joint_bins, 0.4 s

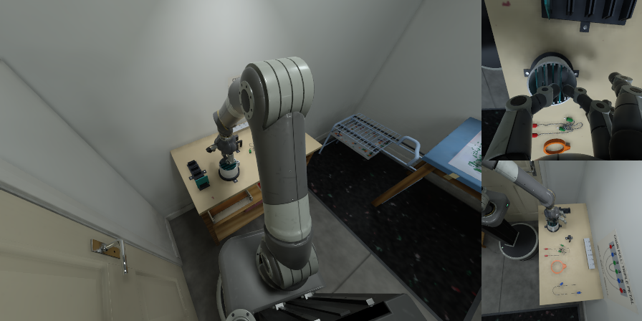R joints -5 23 2 112 -11 45 -22, 579 71 110, 10 3 -99, 95 30 11, 3, tips 0 -15 175, 30 94 177, 0 12 178, -30 94 176. Torso joints 772. Camera 14 138 777, 62 -16 -77, -25 -97 0

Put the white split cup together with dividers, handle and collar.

127 123 128 128 126 134 127 24 128 125 128 128 144 119 128 132 128 128 144 120 128
